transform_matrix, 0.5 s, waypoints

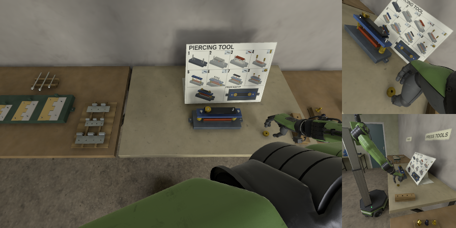R 237 -603 60, -1 1 -100, 100 -8 -1, 40, tips 15 20 124, 24 74 125, 6 74 126, -10 40 66. Base. Camera 112 -25 762, 48 -19 -86, -37 -93 0
matrix: 0.078 0.997 -0.008 0.237 0.997 -0.078 0.015 -0.603 0.014 -0.009 -1.000 0.060; gripper: 0.040; thumb: 0.015 0.020 0.124; index: 0.024 0.074 0.125; middle: 0.006 0.074 0.126; ring: -0.010 0.040 0.066
base: 0.000 0.000 0.000

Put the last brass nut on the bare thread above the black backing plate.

matrix: 0.107 0.994 0.001 0.240 0.994 -0.107 0.000 -0.602 0.000 0.001 -1.000 0.014; gripper: 0.039; thumb: 0.014 0.020 0.124; index: 0.024 0.075 0.125; ring: -0.010 0.040 0.065
